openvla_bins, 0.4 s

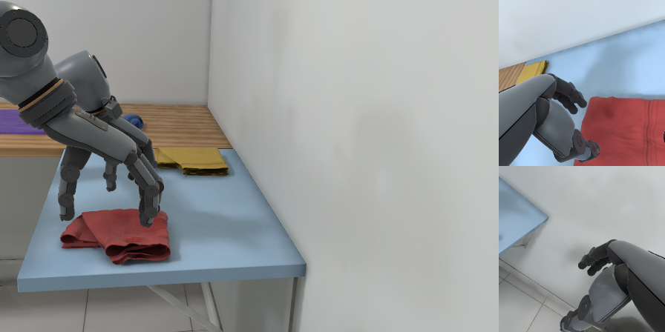R -178 53 662, -7 95 32, 97 0 23, 78, tips 17 0 124, 28 94 125, 6 94 125, -17 94 121. L -232 29 1005, -13 97 23, -62 10 -78, 57, tips 17 -10 124, 27 -83 125, 6 -84 125, -16 -83 121. Base. Camera 478, 7 -94 -32

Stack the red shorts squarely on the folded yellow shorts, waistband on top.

128 128 128 128 128 128 206 128 128 128 128 128 128 128 128 128 128 128 128 124 129 140 132 78 112 151 128 128 128 128 128 128 128 128 128 128 128 128 128 128 128
